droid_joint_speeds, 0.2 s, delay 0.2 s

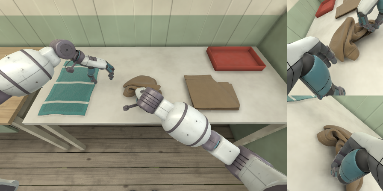R joints 33 25 -52 122 5 -88 49, 525 11 55, 0 0 -100, 99 14 0, 0, tips 21 54 151, 27 70 154, 6 67 152. L joints 57 54 -52 100 84 -61 -33, 658 237 134, 0 1 -100, -42 91 1, 70, tips 21 -13 153, 30 -103 155, 6 -103 154. Torso joints 543. Base. Head 0 55. Camera 134 0 710, 57 0 -82, 0 -100 0

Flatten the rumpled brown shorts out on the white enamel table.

[0.01, 0.12, -0.04, 0.11, 0.11, 0.08, -0.09, 1.00, 0.000, 0.000, 0.000, 0.000, 0.000, 0.000, 0.000, 0.000, 0.000, 0.00, 0.00, 0.00, 0.00, 0.00, 0.00, 0.00, 0.41, 0.000, 0.000, 0.000, 0.000, 0.000, 0.000, 0.000, 0.000, 0.000, 0.000, 0.000, 0.000, 0.00, 0.00, 0.00]
